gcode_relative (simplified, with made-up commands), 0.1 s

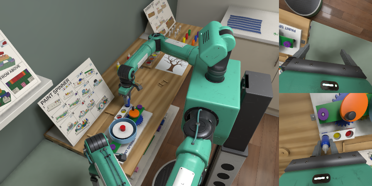R 491 -82 81, 0 0 -100, 15 99 0, 28. L 415 414 136, 0 0 -100, 0 100 0, 110. Base. Camera 117 827 1050, 23 -69 -68, -95 -31 0

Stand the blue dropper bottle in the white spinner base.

T1 G91 G1 X1.6 Y-0.8 Z-3.7 A0.0 B0.0 C0.0 S22.4
